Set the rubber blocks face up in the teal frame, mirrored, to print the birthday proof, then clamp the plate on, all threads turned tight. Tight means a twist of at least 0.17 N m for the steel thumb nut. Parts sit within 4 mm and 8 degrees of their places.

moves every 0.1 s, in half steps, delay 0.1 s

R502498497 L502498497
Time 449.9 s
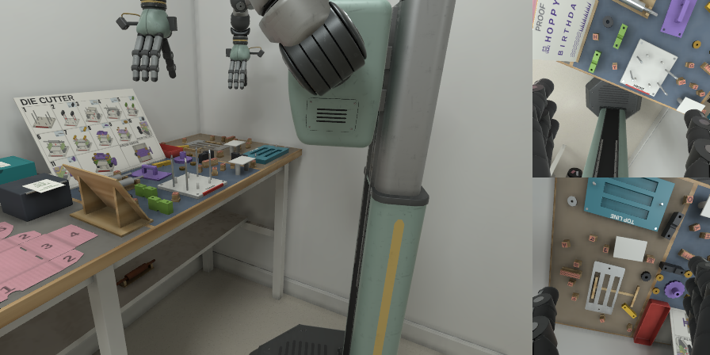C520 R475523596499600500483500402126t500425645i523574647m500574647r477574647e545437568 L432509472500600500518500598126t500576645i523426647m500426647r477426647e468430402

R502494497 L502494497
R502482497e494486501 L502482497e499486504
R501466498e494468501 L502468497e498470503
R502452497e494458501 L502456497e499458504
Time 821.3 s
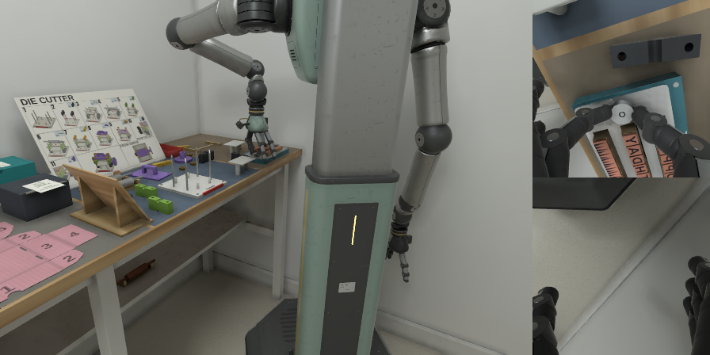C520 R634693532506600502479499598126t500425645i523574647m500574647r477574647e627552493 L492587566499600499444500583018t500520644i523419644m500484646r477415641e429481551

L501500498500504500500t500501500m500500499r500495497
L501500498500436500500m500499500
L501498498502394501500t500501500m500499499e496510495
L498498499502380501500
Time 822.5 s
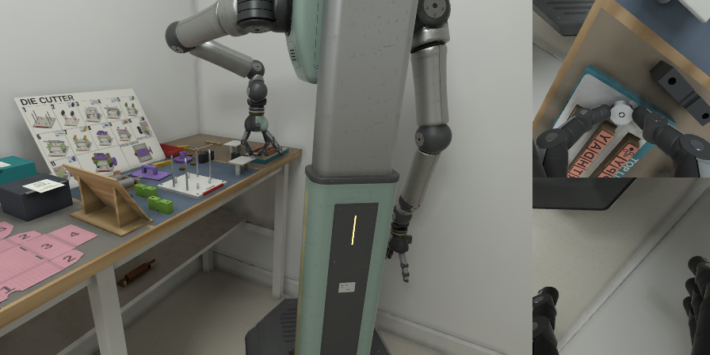C520 R634693532506600502479499598126t500425645i523574647m500574647r477574647e627552493 L492587566499600499400499509019t500520644i523405635m500483645r477404635e429484550

L501498498498620499500t500486495i500507504m500522491r500507504e501482508
L500498500498618499500i500505504m500520492r500507504
L501498498500600500500t500493498i500499500m500510497r500501501
L501498498500564500500t500500499i500496498m500501500r500496498
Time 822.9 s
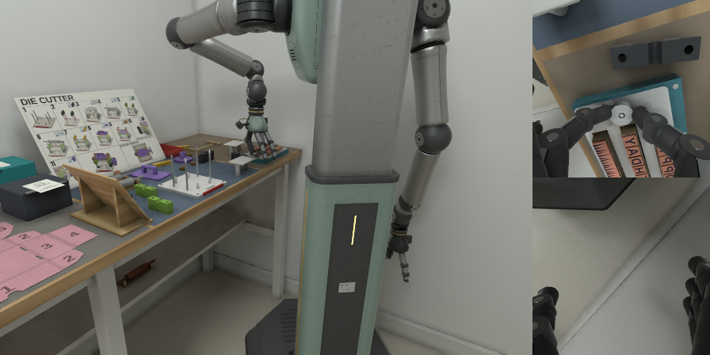C520 R634693532506600502479499598126t500425645i523574647m500574647r477574647e627552493 L492587565499600499443500583018t500520644i523411640m500483645r477412640e429481552

L503498500500504500500t500501500i500496498m500500499
L503498500500438500500m500500499e500502500
L501498498502394501500m500500499
L500500497502380501500t500500499
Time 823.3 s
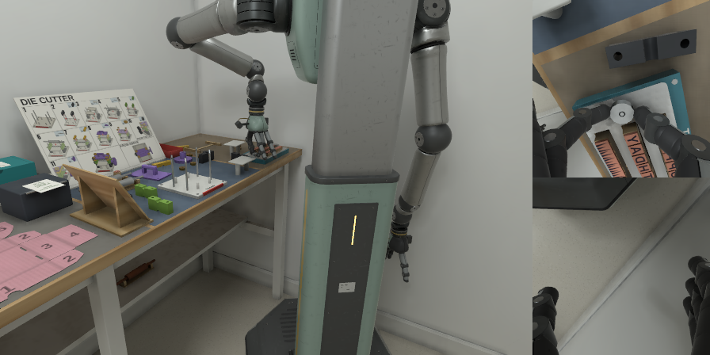C520 R634693532506600502479499598126t500425645i523574647m500574647r477574647e627552493 L492586566499600499432500574022t500522644i523408638m500482645r477408638e429481552

L500500497502380501500e496514492
L500498500502382501500
L500498500502400501500t500497500i500490492m500505499r500491493
L500500500500436500500t500491498i500493494m500514496r500495496e498502499
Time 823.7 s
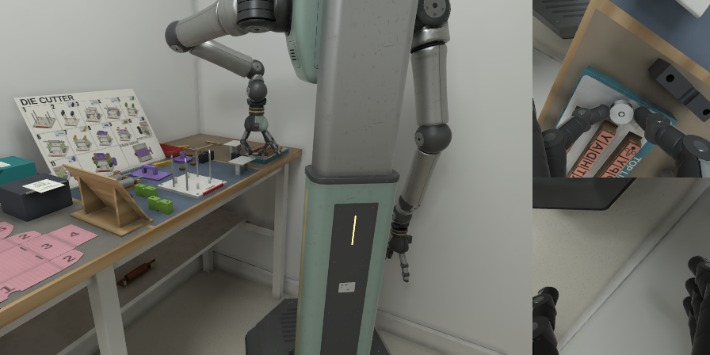C520 R634693532506600502479499598126t500425645i523574647m500574647r477574647e627552493 L492587566499600499400499495023t500522643i523408638m500481645r477408638e429484550

L501500498500496500500t500485495i500498498m500523491r500499499
L500498497500564500500i500505503r500505503
L500498497500606500500t500486495i500506505m500522491r500506505
L500498497498618499500i500507505r500507504e502486507
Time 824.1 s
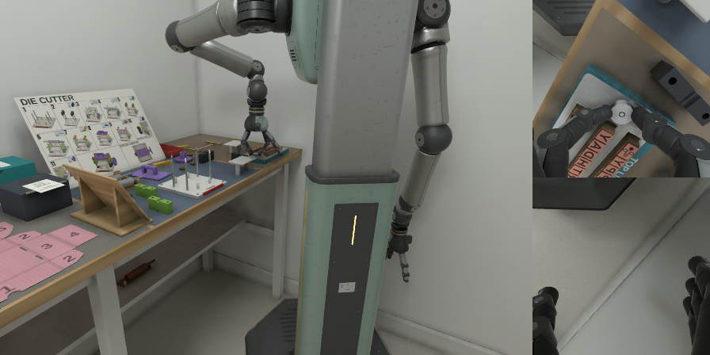C520 R634693532506600502479499598126t500425645i523574647m500574647r477574647e627553493 L492587566499600499400499509017t500519643i523405635m500484645r477406636e429484550

L500498497498620499500i500507504r500507504
L500500497498620499500i500506504m500520491r500507504
L500498497500600500500t500493498i500500501m500511496r500500501e502486507
L500498497500562500500t500500499i500496498m500501500r500496498
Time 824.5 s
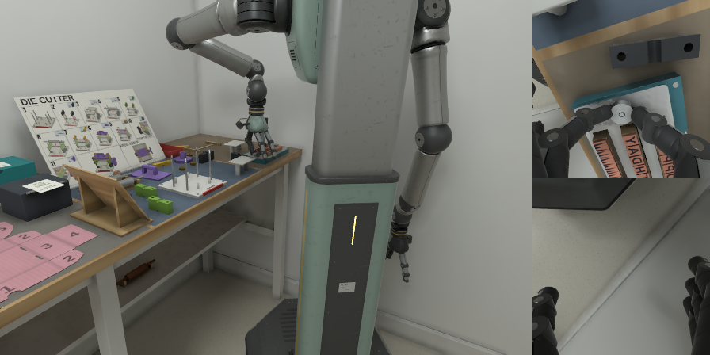C520 R634693532506600502479499598126t500425645i523574647m500574647r477574647e627553493 L492587566499600499444500583017t500519643i523412640m500484645r477414641e429481551

L501500498500504500500t500501500i500496497m500499500r500495497
L501500498500436500500
L501498498502394501500t500501500i500497497m500499500r500499499
L500498497502382501500r500499499e496508495
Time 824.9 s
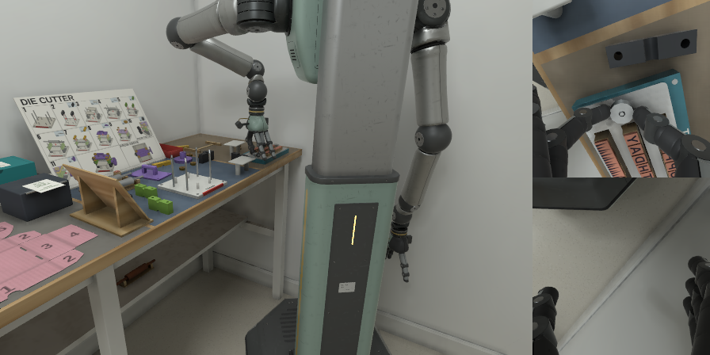C520 R634693532506600502479499598126t500425645i523574647m500574647r477574647e627552493 L492587566499600499432500573021t500521644i523411640m500482646r477412641e429481552

L500498500503382500500i500496497r500499499
L500500500502380501500m500501499r500499499
L501500498500400500500t500502501i500486489m500499500r500483487
L500498500500438500500t500498500i500487490m500506498
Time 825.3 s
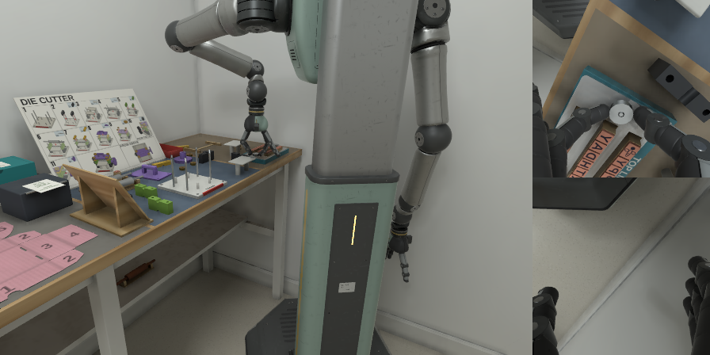C520 R634693532506600502479499598126t500425645i523574647m500574647r477574647e627552493 L492587566499600499400499504023t500522644i523412640m500481646r477416643e428484550

L500498500500468500500t500492498i500491493m500514495r500487490
Lt500486495i500500499m500523491r500497498
Li500505504m500521492r500503502
Lt500489497i500505504m500518494r500504503
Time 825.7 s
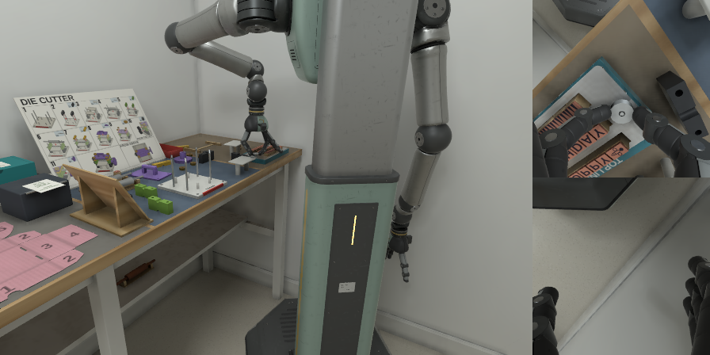C520 R634693532506600502479499598126t500425645i523574647m500574647r477574647e627552493 L492587566500600499404499474019t500520644i523405636m500483645r477405636e428485549

Lt500492497i500503502m500515495r500504503
L500498497500526500500t500488496m500520492r500505503e502494504
L501500496500574500500i500502501
L501500496500608500500i500503502e503484510
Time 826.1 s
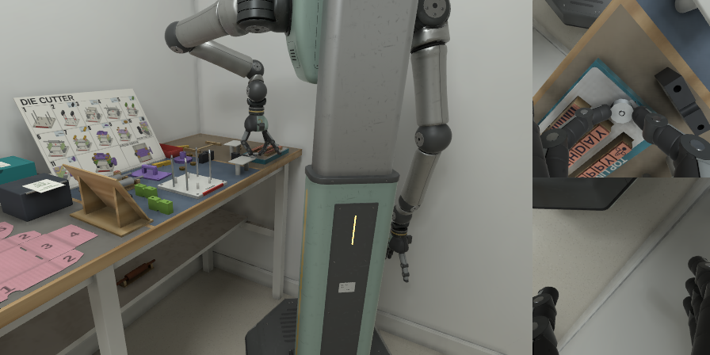C520 R634693532506600502479499598126t500425645i523574647m500574647r477574647e627552493 L492587566499600499401499488019t500520644i523410639m500483646r477410639e428484550

L501500496500620500500t500489496i500504503m500519492r500504502
L501500496498620499500i500505503r500506503
L501498496498620499500t500490497i500502501m500517493r500506503
L500498497500600500500t500495498i500500499m500509497r500501501e502488507
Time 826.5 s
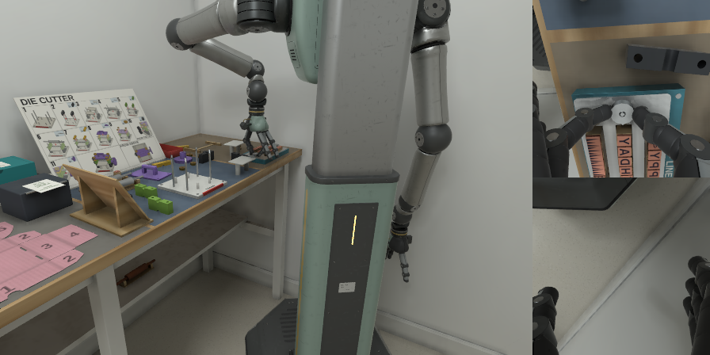C520 R634693532506600502479499598126t500425645i523574647m500574647r477574647e627552493 L492587566500600499428500569019t500520644i523414642m500484646r477416642e429482551

L500500497500562500500t500499500i500497498m500500501r500496498
L500500497500504500500t500500499m500499500
L500498497500436500500t500500499i500499500m500499500
L501500498502394501500t500501500i500499500m500499500
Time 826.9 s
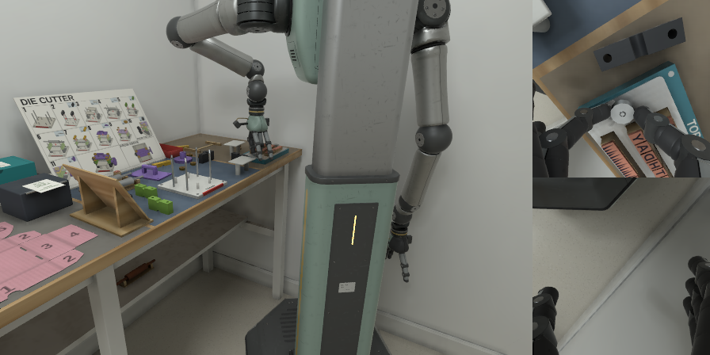C520 R634693532506600502479499598126t500425645i523574647m500574647r477574647e627553493 L492587565499600499448500586022t500522644i523412640m500482646r477414641e429480552

L500500500502382501500m500499500e500508497
L500498500502380501500
L500498500502382501500
L501500498502402501500t500499501i500486489m500499500r500484488
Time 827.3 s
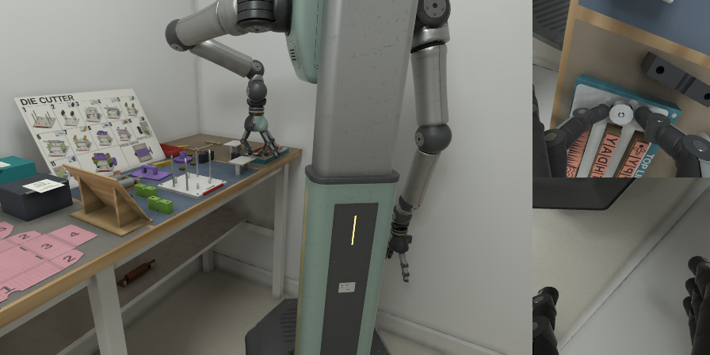C520 R634693532506600502479499598126t500425645i523574647m500574647r477574647e627552493 L492587565499600499401499516024t500523644i523411640m500481646r477413641e429483551

L500498500500436500500t500497499i500487490m500506498r500486490
L501498498500496500500t500493498i500492493m500513496r500493495
L500500497500562500500t500487496i500501501m500521492r500503502e501488506
L500500497500604500500t500488496i500506505m500520492r500506505
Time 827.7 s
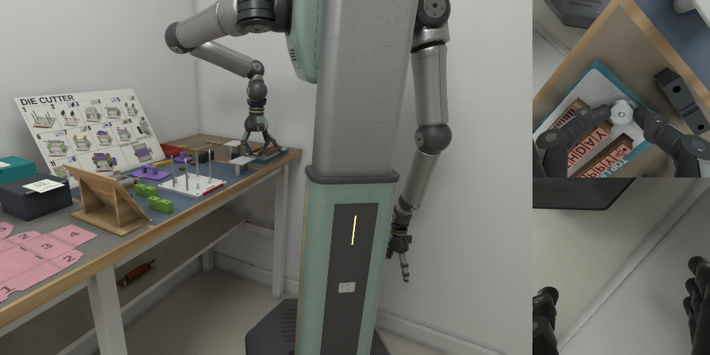C520 R634693532506600502479499598126t500425645i523574647m500574647r477574647e627552493 L492587566499600499401499489019t500520644i523401632m500483646r477402633e428485550

L500498497498620499500t500488496i500506505m500520492r500506505
L500498497498622499500i500506505m500520491r500507505e502486507
L500498497498620499500t500490496i500506504m500518492r500505504
L500498497500600500500t500495498i500501501m500509497r500501500
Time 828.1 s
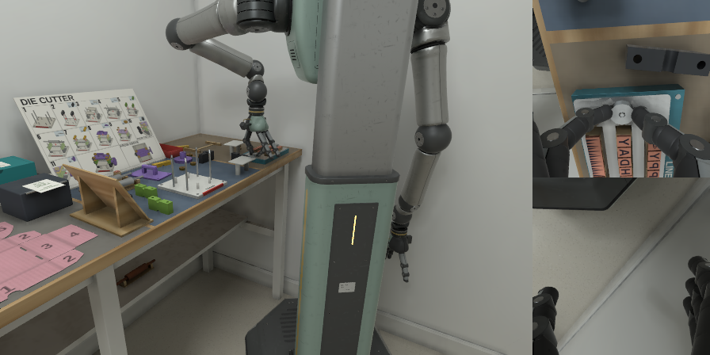C520 R634693532506600502479499598126t500425645i523574647m500574647r477574647e627552493 L492587566499600499428500569018t500519644i523407637m500484645r477409639e429482551

L500498497500562500500t500499500i500497498m500501500r500496497
L501498498500504500500t500501500i500495497m500499500
L501500498500436500500e500502500
L501500498502394501500t500501500m500499500r500498499
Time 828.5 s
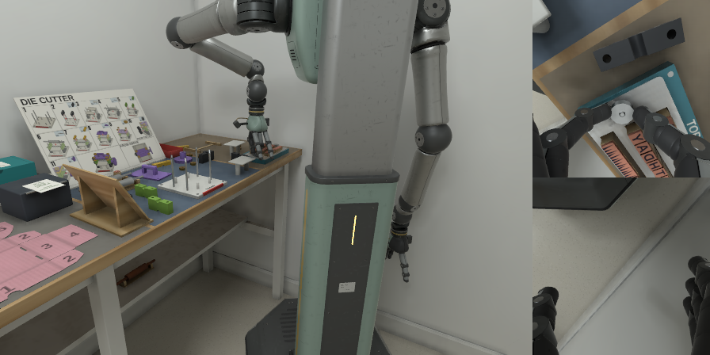C520 R634693532506600502479499598126t500425645i523574647m500574647r477574647e627552493 L492587566499600499449500586021t500521644i523406636m500482646r477407637e429481552

L501498498502382501500
L500498500502380501500
L500498500502380501500m500500499e498508496
L500500500502400501500t500501500i500491492m500500501r500492493
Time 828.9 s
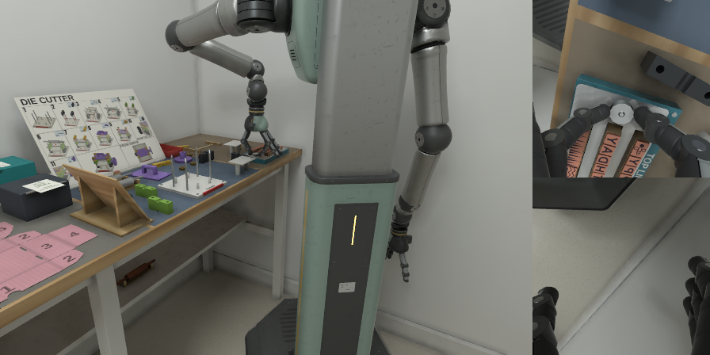C520 R634693532506600502479499598126t500425645i523574647m500574647r477574647e627552493 L492587566499600499401499515023t500522644i523407637m500481646r477405636e429483550

L500500500501438498500t500497500i500492493m500506499r500493494
L500498497500496500500t500492498i500495496m500514496r500497497
L500498497500564500500t500486495i500501500m500522491r500502502
L500500497500606500500t500488496i500504503m500520492r500506504e506486509
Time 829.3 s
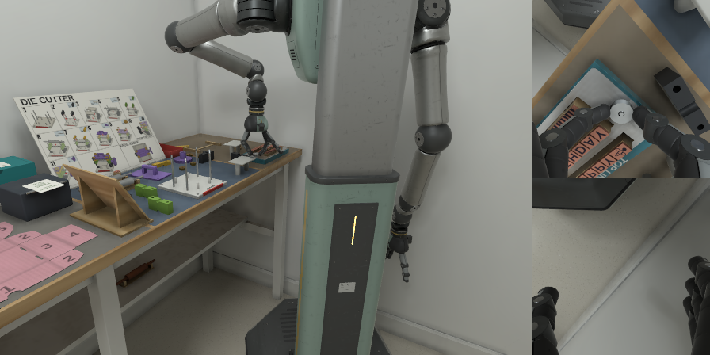C520 R634693532506600502479499598126t500425645i523574647m500574647r477574647e627552493 L492587566499600499401499489020t500520644i523403634m500482646r477402634e428484550

L500498497498618499500t500488496i500505504m500521491r500505504
L500498497498618499500t500489496i500503502m500519492r500505504
L500498497498620499500t500490497i500502501m500517493r500507504
L500498497500600500500t500495498i500501500m500509497r500503502e502488507
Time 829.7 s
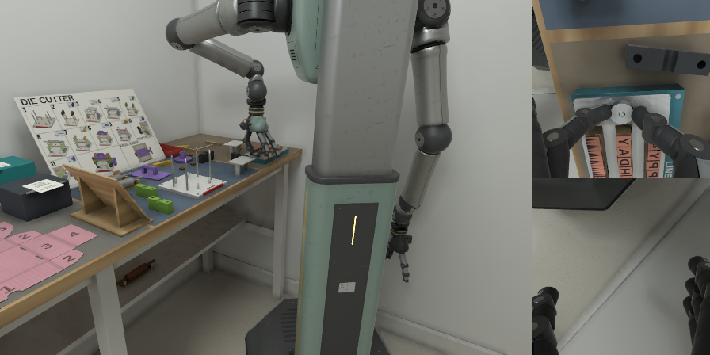C520 R634693532506600502479499598126t500425645i523574647m500574647r477574647e627552493 L492587566500600499428500569018t500519644i523410639m500483646r477408638e429482551

L500498497500564500500t500499500i500499499m500500501r500497498
L500498497500510500500t500501500i500501501m500499500
L500500497500450500500
L500500497502414501500m500499499
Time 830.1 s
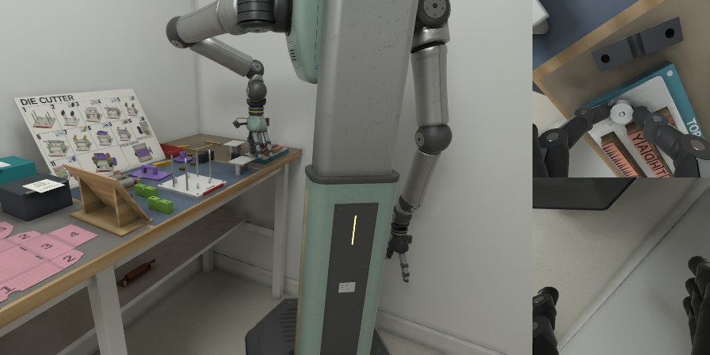C520 R634693532506600502479499598126t500425645i523574647m500574647r477574647e627552493 L492587566500600499451500587021t500521644i523410639m500482647r477407637e429480552

L501498498502404501500t500501500i500499499e501508498
L503498500502404501500m500499500
L503498500502404501500m500499500
L501500498500418500500i500498499
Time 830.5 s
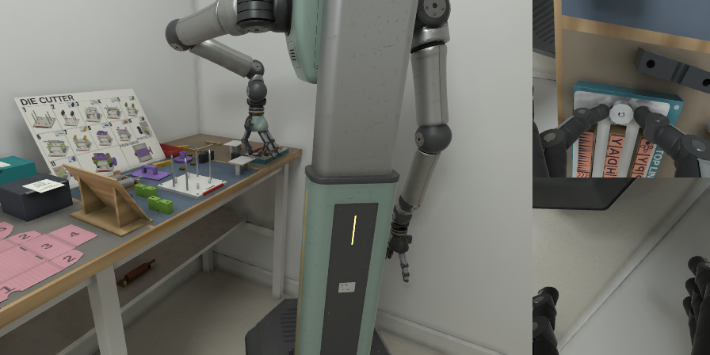C520 R634693532506600502479499598126t500425645i523574647m500574647r477574647e627552493 L492587566499600500406499534024t500522644i523410639m500481646r477406637e429482551

L498500499500446500500i500496498m500499500r500498498
L498498499500472500500i500493495m500498500r500496497
L501498498
L501498498500498500500i500495496
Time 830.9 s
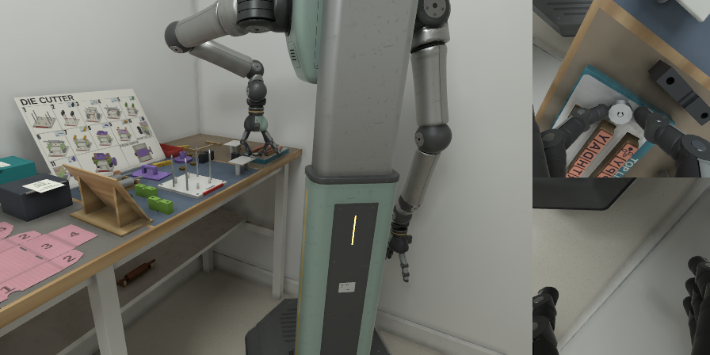C520 R634693532506600502479499598126t500425645i523574647m500574647r477574647e627552493 L492587566499600499400499499025t500522644i523406636m500479646r477406637e428484550

L501500498t500501500i500495496r500496497
Li500495496r500496496
Lr500496496
L501498498t500499501i500496497m500500501r500495496
L504496498t500496501m500504501
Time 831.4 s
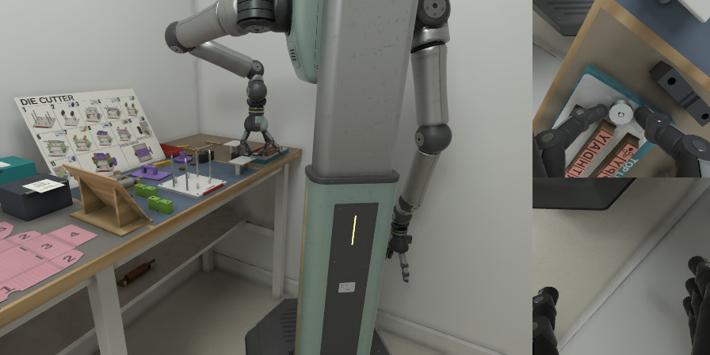C520 R634693532506600502479499598126t500425645i523574647m500574647r477574647e627552493 L492587566499600499400499499026t500523644i523400632m500479646r477403634e428484550

L504494498
L503496500500502500500t500495500m500505500
L503498500500504500500t500500499m500506500e504496505
L503498500502506501500t500500499m500506499e501494506
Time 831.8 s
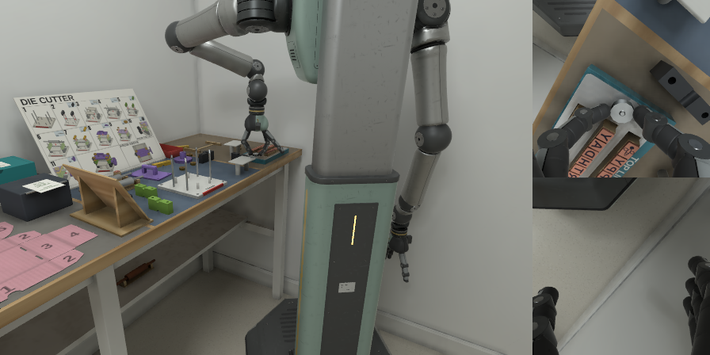C520 R634693532506600502479499598126t500425645i523574647m500574647r477574647e627552493 L492586566499600499400499500021t500521646i523398629m500482647r477399631e429484550

L501498498502508501500t500493498i500501501m500507497e500496503
L501498498500514500500t500484495i500505504m500518492r500501501e497496500
L501498498500522500500t500477490i500506505m500528485r500505504
L501498498500528500500t500477490i500506505m500529484r500507506
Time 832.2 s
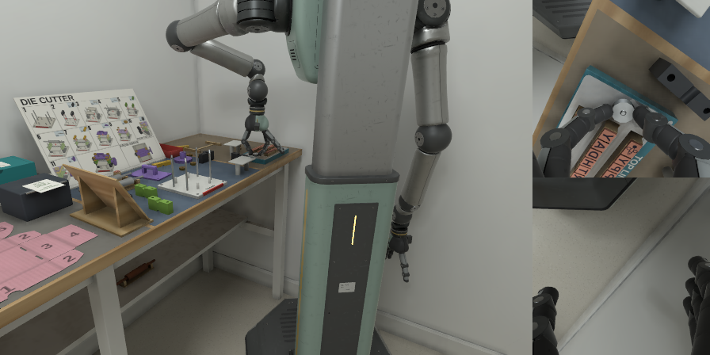C520 R634693532506600502479499598126t500425645i523574647m500574647r477574647e627552493 L493586566499600499400499507018t500521645i523399630m500485647r477399631e429483551

L501500498500526500500i500506505m500530484r500508506
L502500497498516499500i500506505m500529485r500506505
Lt500486494i500507505m500523488r500506504
L498506496500502500500t500485493i500507504m500524487r500505504
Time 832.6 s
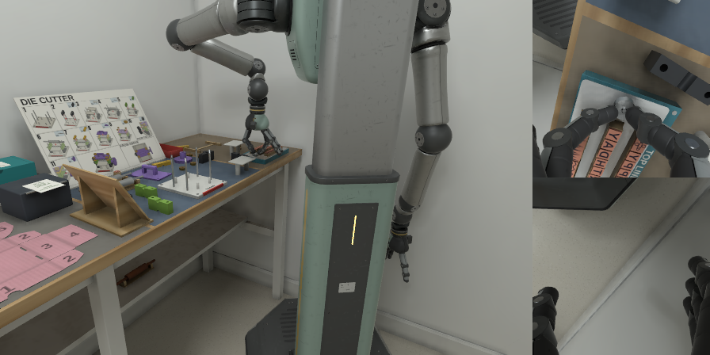C520 R634693532506600502479499598126t500425645i523574647m500574647r477574647e627552493 L493585566499600499403499523006t500514643i523406636m500489644r477407637e429482551

Lt500484493i500504502m500525486
Li500505503r500504502
L498506496498502499500i500507504r500502501
L498506496498514499500
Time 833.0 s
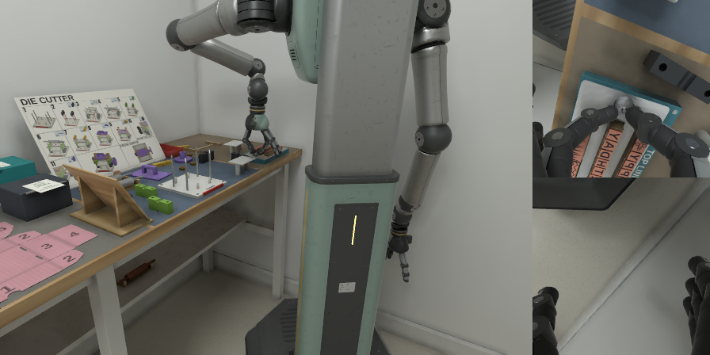C520 R634693532506600502479499598126t500425645i523574647m500574647r477574647e627552493 L493585566499600500403499524006t500514643i523412640m500489644r477411640e429482551

L498506496500528500500r500503502
L500506497500536500500
L500506497498538499500i500502501
L500506497498538499500
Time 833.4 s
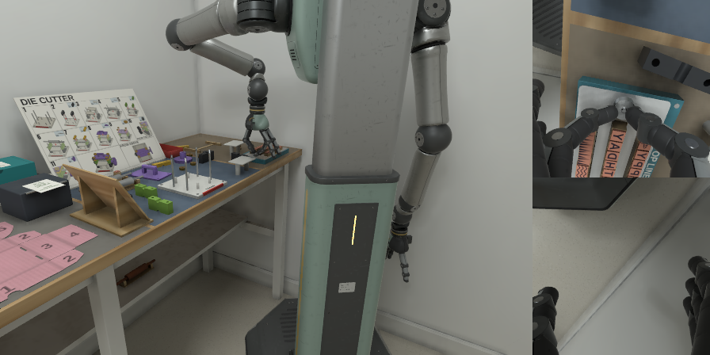C520 R634693532506600502479499598126t500425645i523574647m500574647r477574647e627552493 L493585566499600500409499541006t500513643i523419644m500489644r477415642e429482551

L500506497500534500500r500499499e504494505
L500506497500522500500
hold
Li500501500r500502501
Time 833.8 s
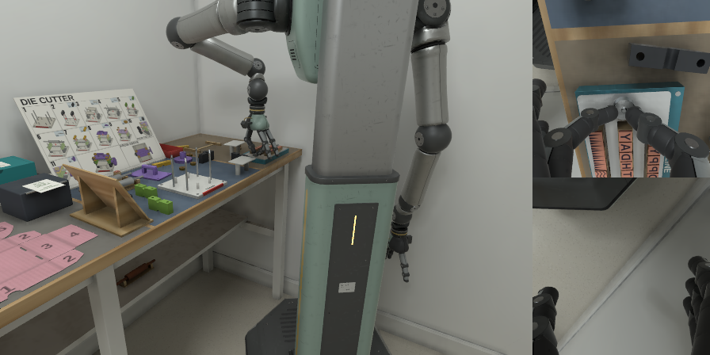C520 R634693532506600502479499598126t500425645i523574647m500574647r477574647e627552493 L493585565499600500420499561006t500513643i523420644m500489644r477416643e429481552

hold
L498506499500504500500
L498506499500518500500i500502500r500502501
L498506499498532499500
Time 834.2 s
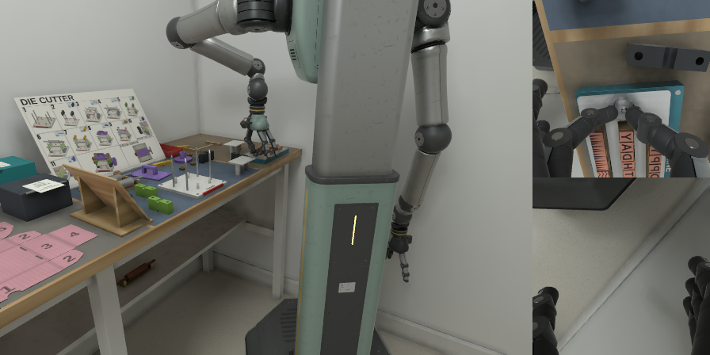C520 R634693532506600502479499598126t500425645i523574647m500574647r477574647e627552493 L493585565499600500421499562006t500513643i523421645m500489644r477417643e429481552

L498506499498538499500
L498506499500538500500
L500506500500524500500
hold
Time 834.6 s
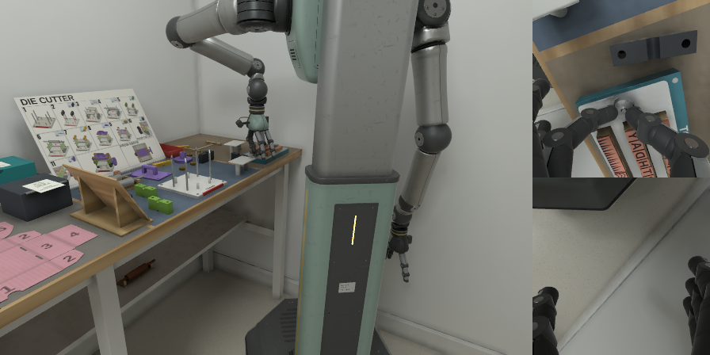C520 R634693532506600502479499598126t500425645i523574647m500574647r477574647e627552493 L493585565499600500441500581006t500513643i523423645m500489645r477418644e429480552

L500506500
hold
L500506500500504500500
L500506500499518502500
L500506500499530502500
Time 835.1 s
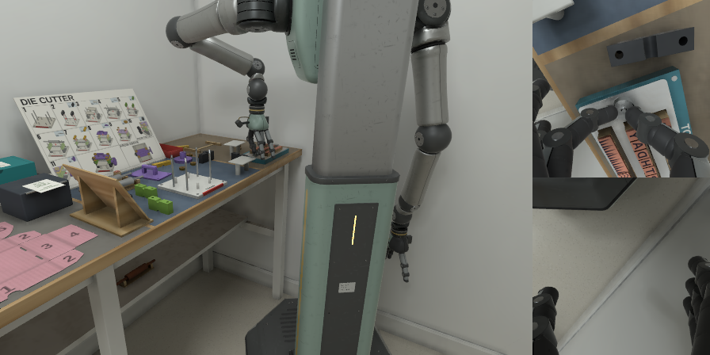C520 R634693532506600502479499598126t500425645i523574647m500574647r477574647e627552493 L493585565499600500444500583006t500513643i523423645m500489645r477418644e429480552

L500506500500524500500
hold
hold
L501500498500500500500
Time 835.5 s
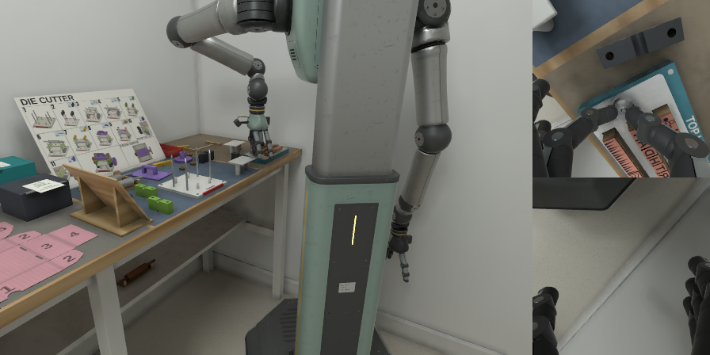C520 R634693532506600502479499598126t500425645i523574647m500574647r477574647e627552493 L493585565499600500454500589006t500513643i523423645m500489645r477418644e430480552

hold
hold
hold
L501498498500500500500
hold
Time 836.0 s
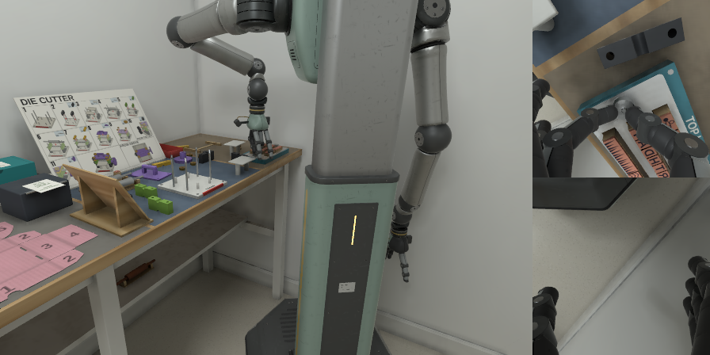C520 R634693532506600502479499598126t500425645i523574647m500574647r477574647e627552493 L493585565499600500454500589006t500513643i523423645m500489645r477418644e430480552

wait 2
Lm500525486r500501500
L501500498500502500500t500487494i500496499m500521489r500499499
L500504500500504500500t500497498i500487494m500508496r500489494
L499506502t500508501i500480489m500493501r500481488
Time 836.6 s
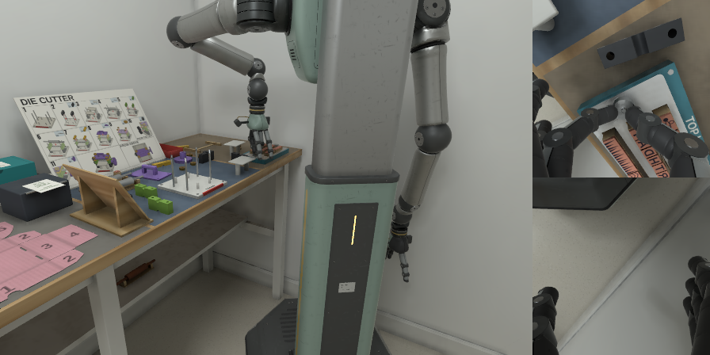C520 R634693532506600502479499598126t500425645i523574647m500574647r477574647e627552493 L493585565499600500454500589006t500513643i523422645m500489645r477419644e430480552

Lt500511502i500483489m500488502r500482488
Lt500514503i500487491m500486503r500489491
Lt500515504i500492493m500488502r500495496
Lt500517504m500496500r500496496
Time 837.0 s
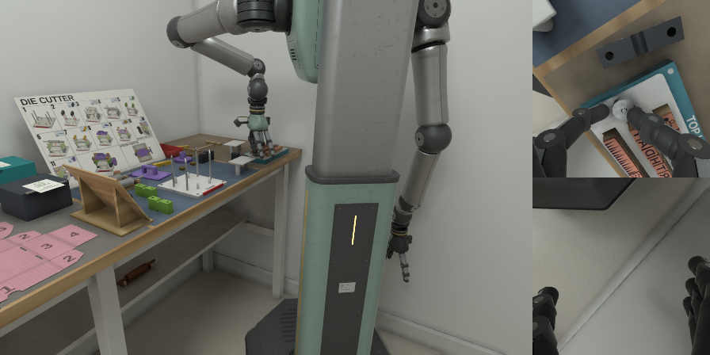C520 R634693532506600502479499598126t500425645i523574647m500574647r477574647e627552493 L493585565499600500455500589020t500516642i523402633m500478647r477401632e430480552

L498504499498500499500t500514503
L500492497t500502501m500502500
L501480496t500499499m500499500r500497498
L505464496t500502499m500495500
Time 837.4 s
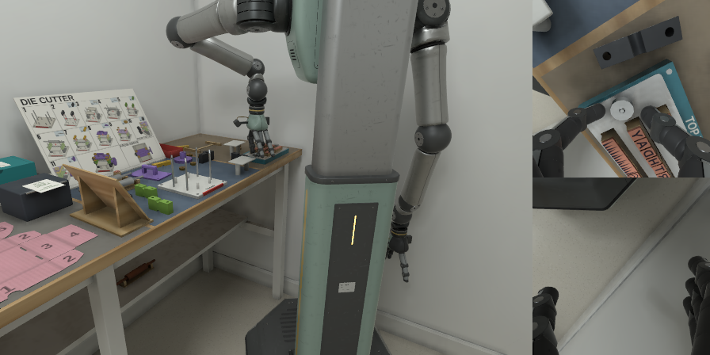C520 R634693532506600502479499598126t500425645i523574647m500574647r477574647e627552493 L492585566499600499455501589035t500529646i523398629m500476647r477401632e429480552

L511448495t500505499m500491500r500496496
L517436490t500506500r500498498
L525428486t500505500e515442523
L532430484e531422535
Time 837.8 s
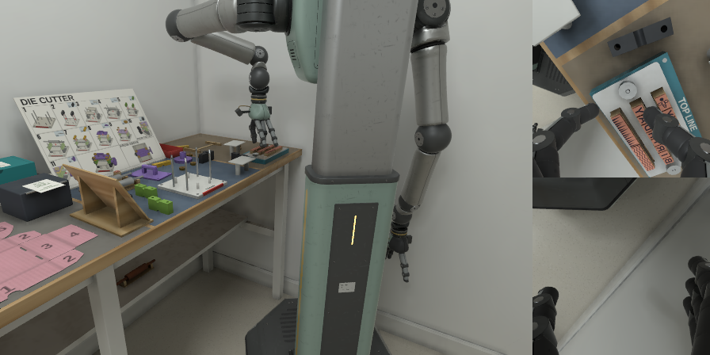C520 R634693532506600502479499598126t500425645i523574647m500574647r477574647e627552493 L495573564500600499455501589046t500533645i523398629m500469647r477398629e429475553

L537434480e534420535
L534446480500500500500m500499500
L527462483
L515478489
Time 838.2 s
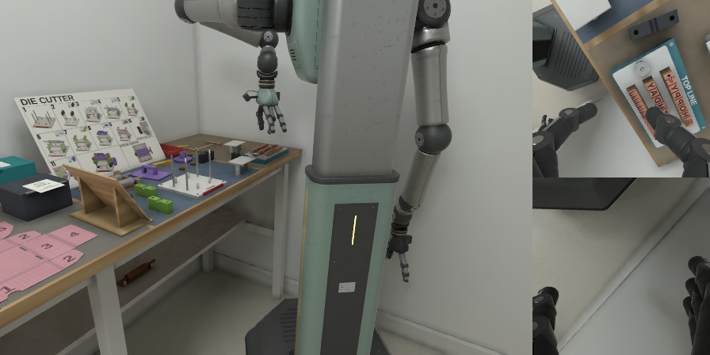C520 R634693532505600502479499598126t500425645i523574647m500574647r477574647e627552493 L502560561499600500455500589049t500534645i523398629m500467647r477397629e436460559

hold
L501498498
hold
hold
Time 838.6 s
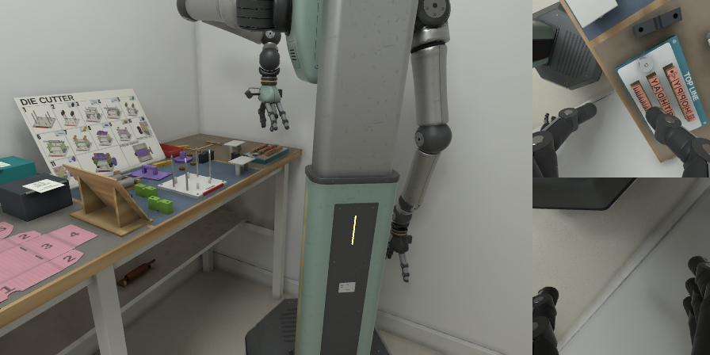C520 R634693532506600502479499598126t500425645i523574647m500574647r477574647e627552493 L504559560499600499455500589050t500535645i523398629m500467647r477397629e437459560

hold
hold
hold
hold
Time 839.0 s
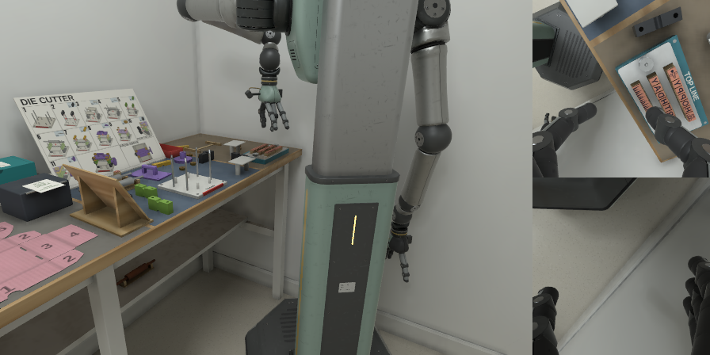C520 R634693532506600502479499598126t500425645i523574647m500574647r477574647e627552493 L504559560499600499455500589050t500535645i523398629m500467647r477397629e437459560

hold
hold
hold
hold
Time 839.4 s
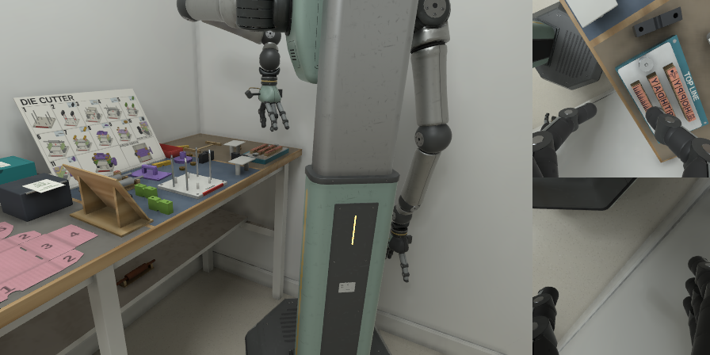C520 R634693532506600502479499598126t500425645i523574647m500574647r477574647e627552493 L504559560499600499455500589050t500535645i523398629m500467647r477397629e437459560

done
